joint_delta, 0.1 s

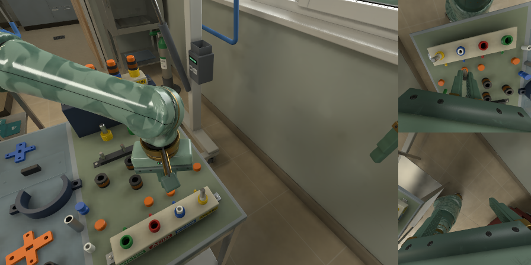R joints 99 74 -75 115 145 -131 90, 405 -369 1079, 0 0 -100, -1 -100 0, 110. L joints 114 28 -114 121 119 -82 122, 380 98 968, 0 1 -100, -16 99 1, 10. Torso joints 326. Base. Head 5 45. Camera 152 7 1364, 70 6 -71, 9 -100 0

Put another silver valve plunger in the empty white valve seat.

L492457504538473514530490 B500500500
